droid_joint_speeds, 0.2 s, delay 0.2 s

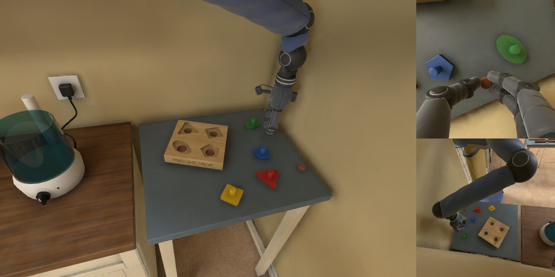R joints 81 33 118 106 70 -14 -126, 205 -827 51, 0 -1 -100, -22 -98 1, 12, tips 0 -20 177, 15 12 178, -15 17 178. Torso joints 857. Base. Camera 431 -177 551, 0 -75 -67, -100 -5 5

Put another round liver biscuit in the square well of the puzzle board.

[0.21, -0.26, -0.03, -0.02, -0.14, 0.16, 1.00, 1.00, 0.000, 0.000, 0.000, 0.000, 0.000, 0.000, 0.000, 0.000, 0.000, 0.001, 0.000, 0.000, 0.00]
